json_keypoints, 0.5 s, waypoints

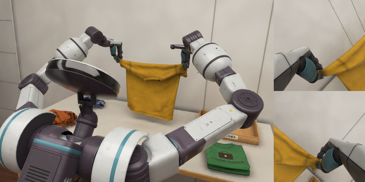R 942 -169 1208, 37 9 -93, 89 24 38, 0, tips 23 48 154, 31 69 155, 6 62 155. L 947 268 1207, 38 -10 -92, -89 23 -39, 0, tips 22 -43 154, 31 -63 155, 6 -63 155. Base. Camera -482 -473 1487, 88 37 -30, 40 -92 3
{"right": {"points": [897.3, -179.2, 1319.0, 932.6, -170.9, 1204.2, 950.5, -166.1, 1211.8], "thumb": [23.1, 47.9, 153.6], "index": [31.0, 69.1, 154.7], "middle": [6.0, 62.2, 154.6]}, "left": {"points": [901.8, 279.6, 1317.4, 938.2, 270.2, 1203.0, 956.0, 265.6, 1210.8], "thumb": [21.8, -43.2, 154.3], "index": [31.5, -62.8, 155.0], "middle": [5.8, -62.7, 155.1]}, "base": [0.0, 0.0, 0.000]}

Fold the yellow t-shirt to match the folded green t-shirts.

{"right": {"points": [914.2, -180.5, 1333.3, 953.6, -171.1, 1219.8, 971.2, -166.4, 1228.1], "thumb": [23.9, 70.1, 145.0], "index": [29.6, 54.4, 148.8], "middle": [6.4, 55.6, 151.2]}, "left": {"points": [916.6, 280.8, 1332.3, 957.6, 269.8, 1219.7, 975.1, 265.2, 1228.3], "thumb": [23.6, -69.3, 145.2], "index": [29.0, -46.7, 148.7], "middle": [6.5, -54.4, 150.8]}}
